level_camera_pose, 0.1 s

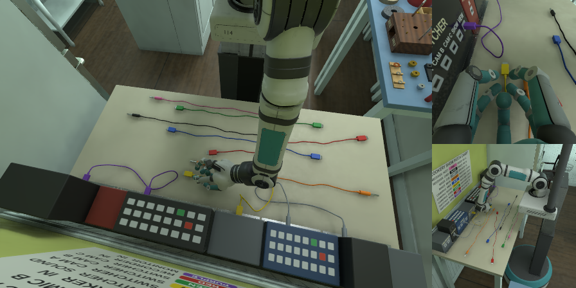R -100 693 191, -80 57 15, 57 66 49, 24, tips 0 -28 146, 27 -9 147, 7 10 147, 12 -17 93, -12 -4 147. Base. Camera 735, -6 91 41, 100 7 0
R475673298420557515557566549024t500500500i500500500m500500500r500500500l500500500 B500500500

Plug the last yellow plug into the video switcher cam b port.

R470675299420558515557566549025i500500499m500500499
